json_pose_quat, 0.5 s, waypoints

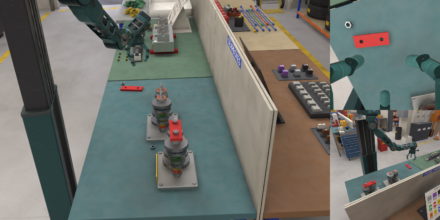R 308 468 190, -1 -1 -100, 60 -80 1, 76, tips 0 -46 152, 40 23 153, -41 23 152. Base. Camera 201 -1336 914, 12 86 -50, 99 -16 -4
{"arm": {"position": [0.308, 0.468, 0.190], "rotation": [0.006, 0.948, 0.318, -0.005], "gripper": 0.076, "thumb": [0.000, -0.046, 0.152], "index": [0.040, 0.023, 0.153], "middle": [-0.041, 0.023, 0.152]}, "base": [0.000, 0.000, 0.000]}

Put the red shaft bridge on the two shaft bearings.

{"arm": {"position": [0.294, 0.505, 0.189], "rotation": [-0.002, 0.928, 0.373, 0.001], "gripper": 0.077, "thumb": [0.000, -0.047, 0.152], "middle": [-0.041, 0.023, 0.153]}}
